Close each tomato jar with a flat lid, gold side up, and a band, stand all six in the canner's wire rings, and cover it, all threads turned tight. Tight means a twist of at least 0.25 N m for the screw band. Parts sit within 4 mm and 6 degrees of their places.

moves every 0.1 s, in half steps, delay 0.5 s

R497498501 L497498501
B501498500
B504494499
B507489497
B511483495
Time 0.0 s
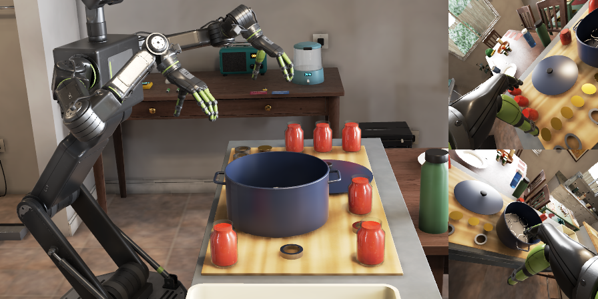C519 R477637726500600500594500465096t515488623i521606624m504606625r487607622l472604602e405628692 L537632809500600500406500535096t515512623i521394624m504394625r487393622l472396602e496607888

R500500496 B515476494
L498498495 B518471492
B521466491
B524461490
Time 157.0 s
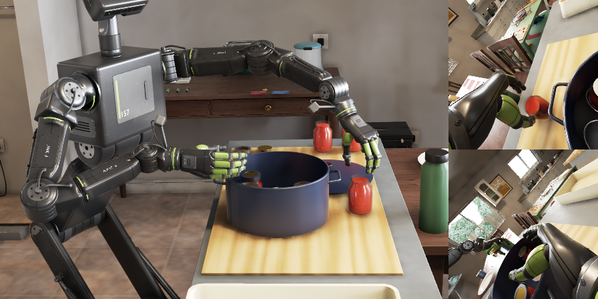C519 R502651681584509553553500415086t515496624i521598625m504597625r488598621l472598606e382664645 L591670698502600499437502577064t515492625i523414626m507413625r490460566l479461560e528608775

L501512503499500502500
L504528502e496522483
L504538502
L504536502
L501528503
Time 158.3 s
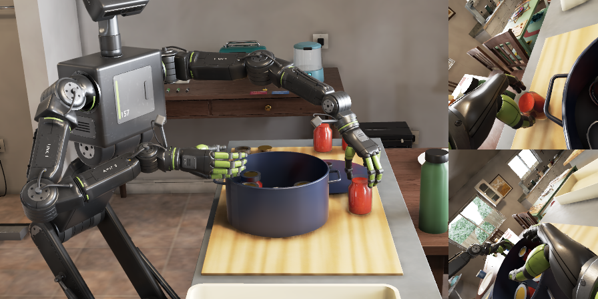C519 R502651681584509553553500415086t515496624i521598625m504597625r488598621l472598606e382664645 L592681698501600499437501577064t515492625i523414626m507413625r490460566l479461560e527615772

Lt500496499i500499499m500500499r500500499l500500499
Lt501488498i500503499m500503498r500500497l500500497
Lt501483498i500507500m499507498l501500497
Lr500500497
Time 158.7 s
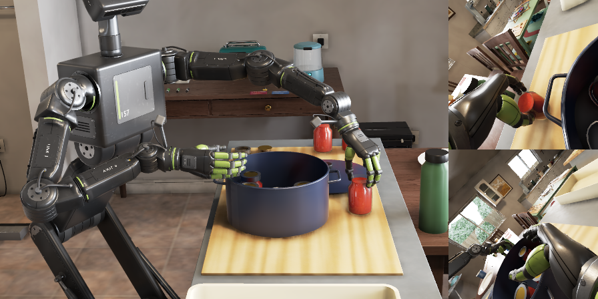C519 R502651681584509553553500415086t515496624i521598625m504597625r488598621l472598606e382664645 L592681698501600499437501577054t515488625i523419626m507419625r490460566l479461560e527615772

Lt501483497i499508499m500510498r500500497l501499497
Li499509498
Li499509499r500500497l500500498
Li499508499r500500497l500500498
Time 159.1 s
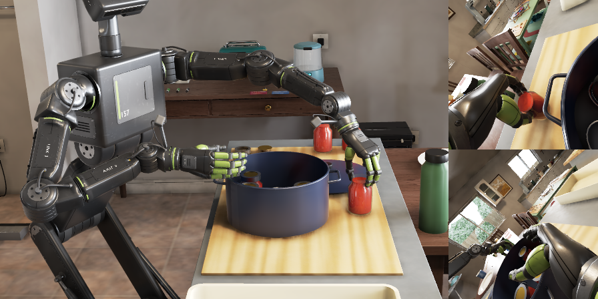C519 R502651681584509553553500415086t515496624i521598625m504597625r488598621l472598606e382664645 L592681698501600499437501577046t515483624i523423625m507423625r490460564l479461558e527615772

hold
L497496501t501482497r500499498l500499498
hold
hold
L497480501r499499499l500499499
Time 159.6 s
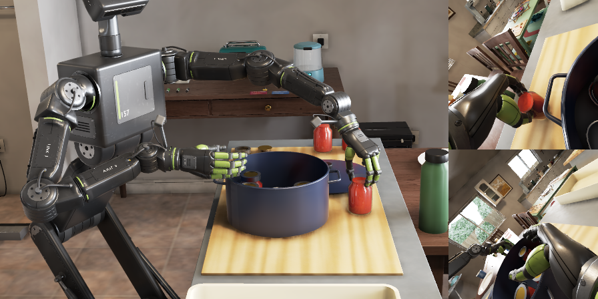C519 R502651681584509553553500415086t515496624i521598625m504597625r488598621l472598606e382664645 L592681698501600499437501577044t515483624i523424625m507424625r490460560l479460555e527615772

L497460501
L499428502500502500500
L498404504500508500500r500499499
L497386503498512499500e497456501
L494380504500514500500e491454496
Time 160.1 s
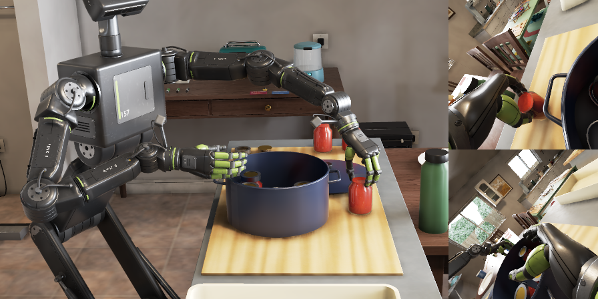C519 R502651681584509553553500415086t515496624i521598625m504597625r488598621l472598606e382664645 L592681698501600499437501577044t515483624i523424625m507424625r491459557l479459552e527615772

L486378512500516500500e494450504
R501498503 L476384520500518500500e496448520
R519496517500498500500 L462396538500520500500e500444552
R542496535500494500500 L446410555500520500500e500444581
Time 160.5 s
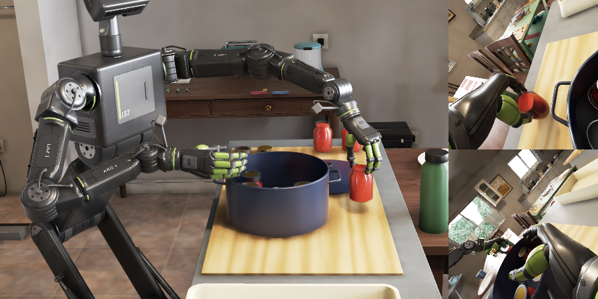C519 R503651681584509553553500415086t515496624i521598625m504597625r488598621l472598606e382664645 L592669698500600499439501579044t515483624i523424625m507424625r490458557l478458552e527609774

R566494554500490500500 L431438571500520500500e500458607
R580494567500486500500 L421466579502520501500e495470615
R585494577500484500500 L415490583501520503500e492488616
R577494585500484500500 L413508582499518502500e489504613
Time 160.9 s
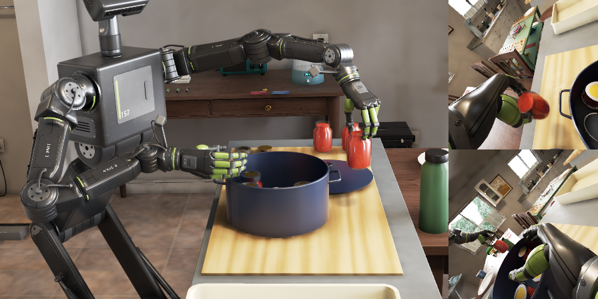C519 R503651681584509553553500415086t515496624i521598625m504597625r488598621l472598606e383664645 L590644700500600499448501586044t515483624i523424625m507424625r490458556l478458551e527598777

R559494597500484500500 L413518582499518502500e482512608
R540492606500484500500 L414520581502518501500
R522494607500486500500e565510547 L415520577502516501500
R513496601500488500500e556510548 L421518568499514502500
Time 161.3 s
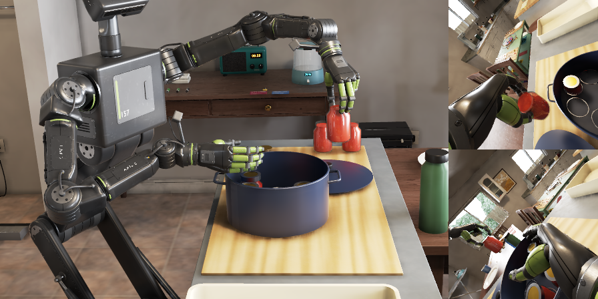C519 R516651692580509559559500419086t515496624i521598625m504597625r488598621l472598606e399667648 L576631713501600499462502592044t515483624i523424625m507424625r490458556l478458551e526588799

R516498581e546508546 L438514554499510502500
R519500554 L456510538501506503500
R513498525 L475504518502504501500
L490500504502502501500
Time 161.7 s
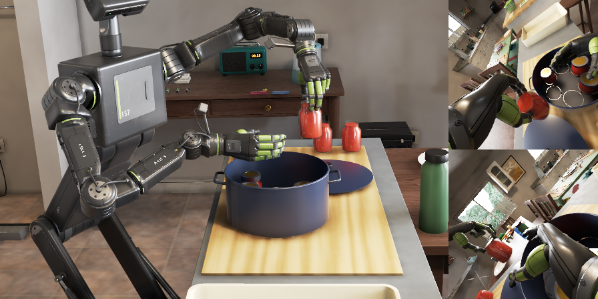C519 R529650713572509568569500427086t515496624i521598625m504597625r488598621l472598606e418669656 L558634731501600499475502597044t515483624i523424625m507424625r490458556l478458551e522590823

hold
hold
hold
hold
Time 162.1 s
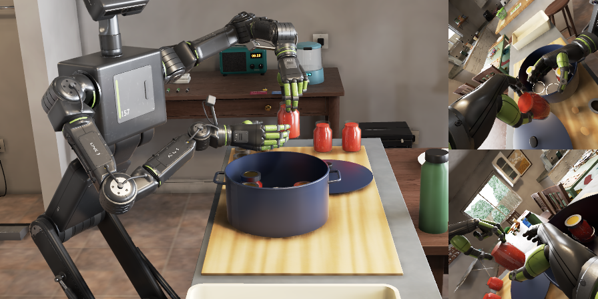C519 R533649731569509572573499431086t515496624i521598625m504597625r488598621l472598606e428671666 L545638743500600498482502598044t515483624i523424625m507424625r490458556l478458551e517596838

hold
hold
R496498498
R494498498
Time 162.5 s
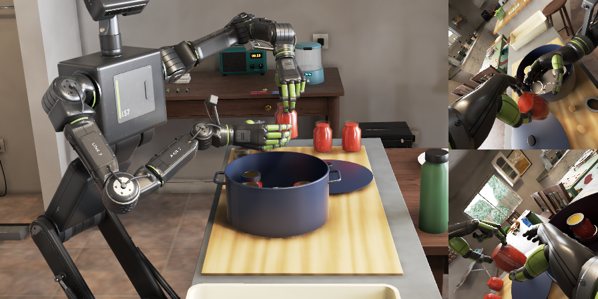C519 R534650732569509572572500431086t515496624i521598625m504597625r488598621l472598606e428671667 L544639743500600499483501599044t515483624i523424625m507424625r490458556l478458551e517596838

R494498498
hold
hold
R507500514 L496496498
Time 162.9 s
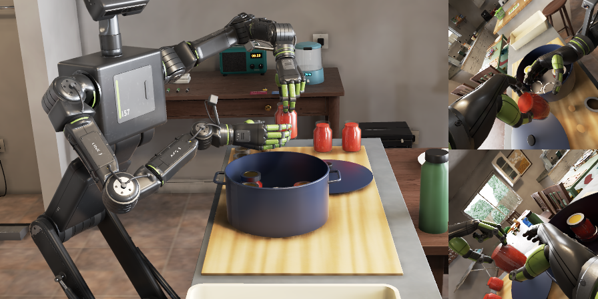C519 R534650732569509572572500431086t515496624i521598625m504597625r488598621l472598606e428671667 L544639744500600499483501599044t515483624i523424625m507424625r490458556l478458551e517596838

R517500531
R526502541502498501500
R530502543e536496537
R530502541e536494537
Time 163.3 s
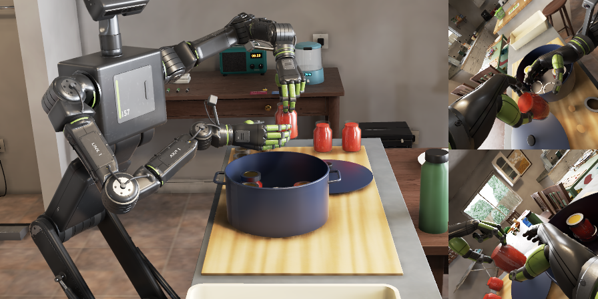C519 R533650732569509572572500431086t515496624i521598625m504597625r488598621l472598606e428671667 L544639743500600499483501599044t515483624i523424625m507424625r490458556l478458551e517596838

R528502536e532494537
R522500529e527492529
R517500520e523488516
R507498509
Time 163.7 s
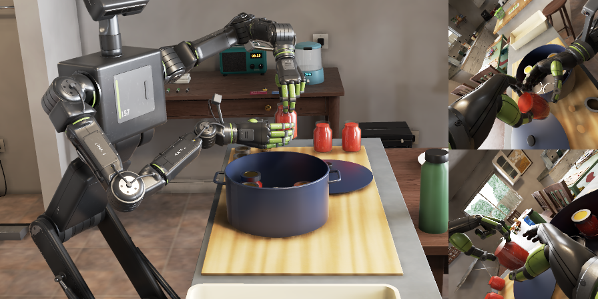C519 R536650736569508572573500431086t515496624i521598625m504597625r488598621l472598606e432672672 L544639743500600499483501599044t515483624i523424625m507424625r490458556l478458551e517596838

R499498502
R496496500
Rt500507500i500493500m500494500r500493500l500498501
Rt500513500i500487500m500488500r500487500l500492503
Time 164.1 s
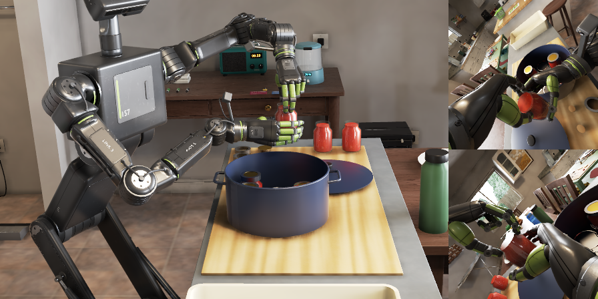C519 R544651745568508573573500432086t515496624i521598625m504597625r488598621l472598606e438671679 L544639743500600499483501599044t515483624i523424625m507424625r490458556l478458551e517596838

Rt500513500i500487500m500488500r500487500l500492503
Rt500512500i500487500m500488500r500488500l500492502
Rt500512500i500488500m500488500r500489500l500486501
Rt500509500i500496500m500499500r500499500l500492500
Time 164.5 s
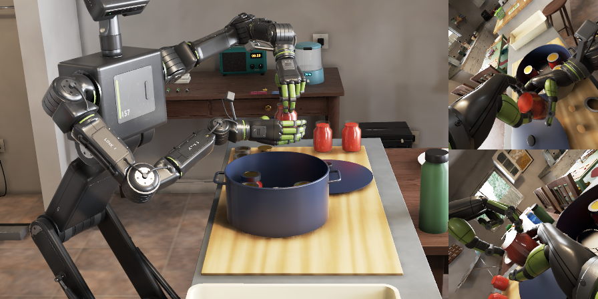C519 R545651746568508573573500432086t515496624i521598625m504597625r488598621l472598606e440670680 L544639743500600499483501599044t515483624i523424625m507424625r490458556l478458551e517596838

Rt501524497i500492499m500499499r500497500
Rt502538492i500485498m500496498r500496499l500499500
Rt502537491i500483497m500493498l500497501
Rt502538490i500479497m500489498l500495501
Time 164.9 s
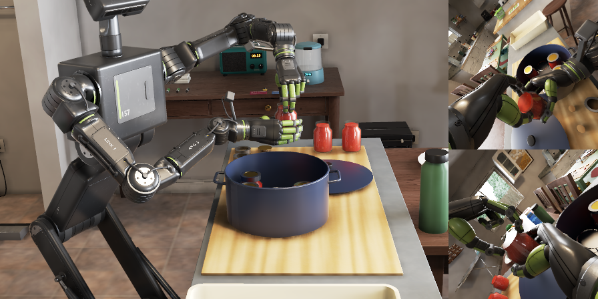C519 R545651747568508573573500432058t515510624i521583625m504584625r488584621l472589609e440670680 L544639743500600499483501599044t515483624i523424625m507424625r490458556l478458551e517596838

Rr501494500
Rt501537490l501496501
hold
L496498500t500487498i500506499m500507499
Rl500497500 Lt500496500i500502500m500502500
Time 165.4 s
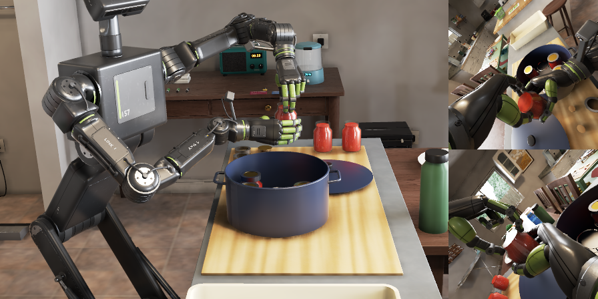C519 R545651747568508573573500432052t516513624i521580625m504581625r487582621l472584609e440670680 L544639743500600499483501599044t515483624i523424625m507424625r490458556l478458551e517596838

Lt500501500i500499500m500499500
Lt500503500i500497500m500497500
Lt500505500i500495500m500496500
Lt500509500i500491500m500491499r500500503l500501502
Rm501490498l501496501 Lm500492499r500501504l501502505
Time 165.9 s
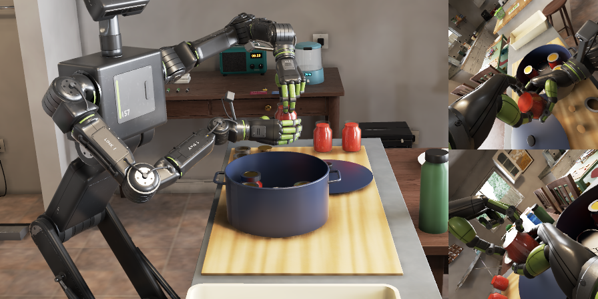C519 R545652747568509573573500431052t516513624i521580625m504581625r488582622l473584609e440670680 L544639743500600499483501599045t515483624i524423625m507423625r490458556l478458551e517596838

Li500497500m500496500r500500505
Lr500500504l500501502
Lr500500503l500500502
L496492500
L496472500r500500502
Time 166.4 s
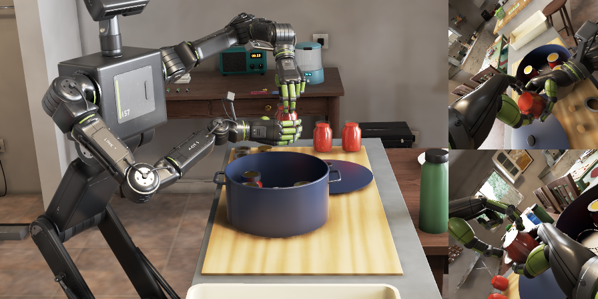C519 R545652746568508573573500431052t516513624i521580625m504581625r488582622l472584609e440670680 L544639743500600499483501599057t515488624i524417626m507417626r490458557l478459552e517596838

L494450504500506500500t500499500r500502503l501500502
L483430519500520500500t500494500i500502500m500503500r500501502
L472428536500534500500t500499500i500499500m499500500r500501502
L458470558500542500500i500501500m500501500e484518532
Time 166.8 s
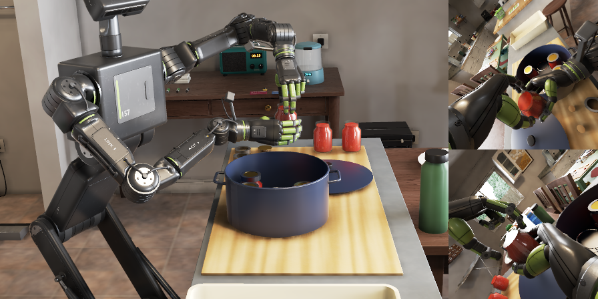C519 R545652746568508573573500432052t516513624i521580625m504581625r488582622l472584609e440670680 L544639743500600499483501599065t515493624i524414626m507413625r490458562l478461556e517596838

L447524573500546500500e478540547
L446558575502548501500i500501500e474550552
L451574568502548501500
L459582565502546501500
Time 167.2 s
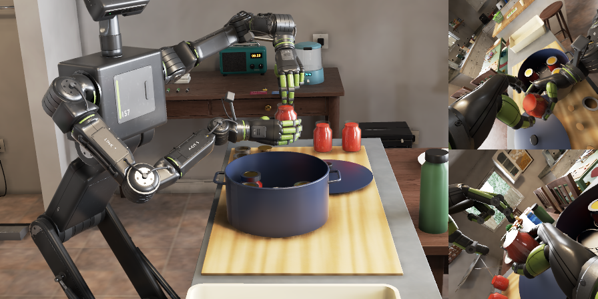C519 R545652746568508573573500432052t516513624i521580625m504581625r488582622l472584609e440670680 L543630745500600499490501599063t515492624i524414626m507414626r490460565l479461559e516595838

L466586564499542502500
L473588563499538502500
Rt500537490i499480496l501497500 L480588563502534501500
L487590562502528501500
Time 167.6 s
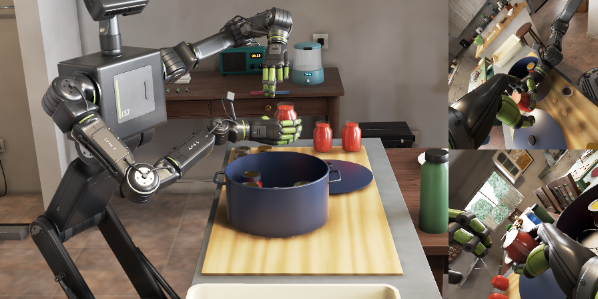C519 R545651747568508573573500432052t516513624i521580625m504581625r488582622l472584609e440670680 L535629757500600498518502598062t515492624i524415626m507415626r490460566l479461559e511602847

L492590560500524500500
L499592558500520500500
L504592558500514500500
L508588553501510498500
